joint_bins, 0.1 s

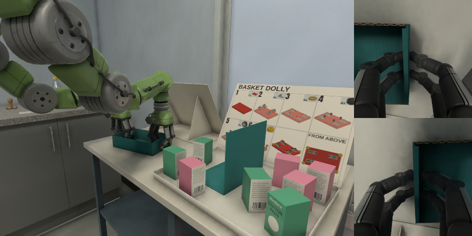R joints -26 25 11 62 139 120 58, 536 27 25, 1 0 -100, -29 96 0, 2, tips 18 -4 143, 18 14 143, -18 15 143, -18 -3 143. L joints 6 -9 37 76 133 130 55, 469 238 26, 1 0 -100, -30 95 0, 1, tips 19 -1 143, 18 -18 144, -18 -18 144, -18 -1 143. Torso joints 750. Base. Camera 51 -587 320, 66 72 -23, 73 -68 -1

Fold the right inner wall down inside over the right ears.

128 127 128 129 128 129 128 8 128 127 128 128 129 128 128 129 128 128 127 128 128 127 128 129 128 128 128 5 128 129 128 128 127 128 128 127 128 128 129 128 128 128 128 128
